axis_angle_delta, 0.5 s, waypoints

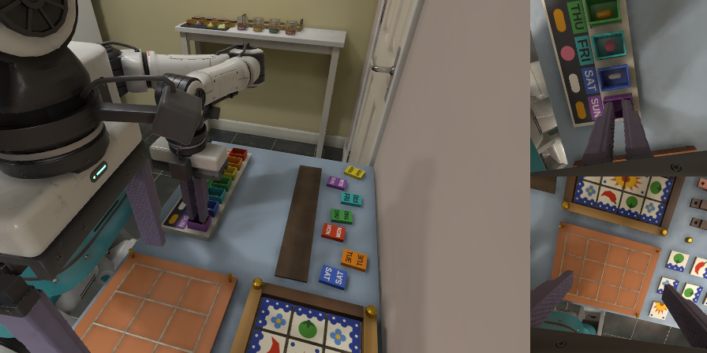R 318 -209 224, 0 0 -100, 0 -100 0, 128. L 285 71 48, 0 0 -100, 99 -12 0, 13. Base. Camera 474 -357 504, -9 78 -62, 99 14 3

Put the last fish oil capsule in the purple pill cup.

right position: 0.0 0.1 0.0
left position: 0.6 -1.3 0.5; rotation: 0.00 0.00 -1.00 43.9; gripper: 1.9
base: 0.0 0.0 0.0
